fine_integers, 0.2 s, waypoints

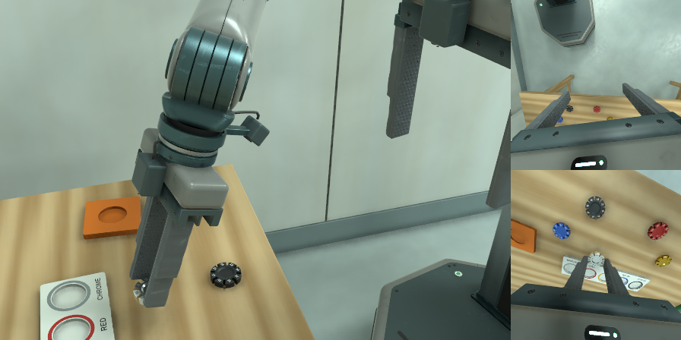R 810 70 876, 34 0 -94, 0 100 0, 39. L 543 222 1051, 0 0 -100, 0 100 0, 128. Camera 928 557 1347, -39 -74 -55, -88 47 -1
80975,6964,87572,9,27911,4,3902,54349,22189,105093,3,-31390,34,12800

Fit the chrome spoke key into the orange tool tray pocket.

80761,1916,88547,16,27944,22,2925,54342,22136,105109,4,-31402,7,12800
